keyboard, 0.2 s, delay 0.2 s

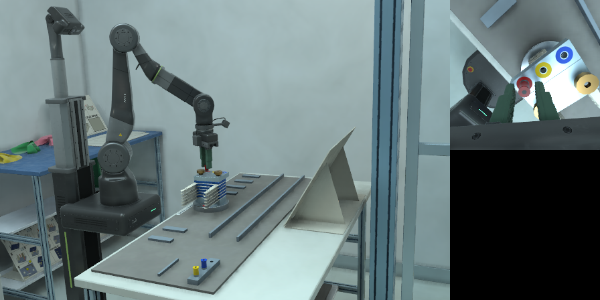R -87 430 1769, 0 100 0, 53 0 -85, 26. Base. Camera 585, -1 21 98, 100 4 0

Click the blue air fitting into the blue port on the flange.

> r24 s34 z3
